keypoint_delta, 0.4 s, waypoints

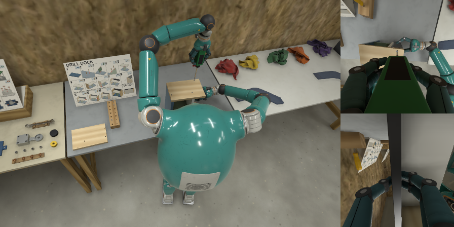R 215 1102 957, -96 -3 -29, 29 4 -96, 9, tips 0 -14 144, 12 12 146, -12 12 145. L 213 807 953, 0 100 0, 96 0 28, 35, tips 0 26 144, 12 -26 146, -12 -25 146. Base. Camera 1235, 5 81 58, 100 -7 0

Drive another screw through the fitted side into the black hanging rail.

R502501497502500494496500511t500538475i500462475m500469481 L500499500486500496514500504t500457475i500535484m500535484 B500500500
